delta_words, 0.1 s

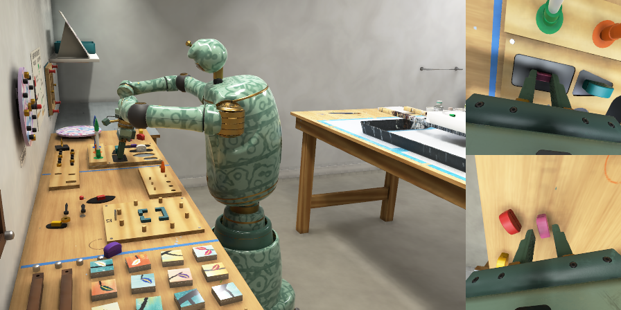R -510 511 2101, 0 100 1, -71 0 -70, 32. L -461 525 1742, -21 98 -7, -33 0 95, 25. Base. Camera 557, 1 28 96, 100 -3 0

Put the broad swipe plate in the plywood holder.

R left 1 down 21 tipaway 0 L down 1 tipaway 0 close 25 B500500500
